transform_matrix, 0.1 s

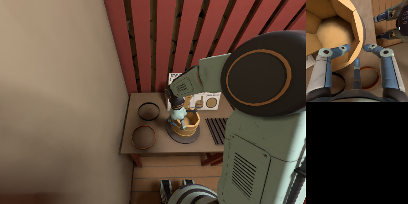R 353 41 135, -20 -25 -95, -73 68 -2, 38, tips 0 -27 146, 23 14 147, -24 14 147. Base. Camera 51 209 700, 65 -1 -76, -2 -100 0
matrix: -0.650 -0.734 -0.198 0.353 -0.691 0.679 -0.247 0.041 0.316 -0.024 -0.949 0.135; gripper: 0.038; thumb: 0.000 -0.027 0.146; index: 0.023 0.014 0.147; middle: -0.024 0.014 0.147
base: 0.000 0.000 0.000

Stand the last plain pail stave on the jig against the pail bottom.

matrix: -0.653 -0.731 -0.199 0.354 -0.689 0.682 -0.246 0.043 0.316 -0.024 -0.949 0.153; thumb: 0.000 -0.027 0.147; index: 0.024 0.014 0.146; middle: -0.024 0.013 0.147
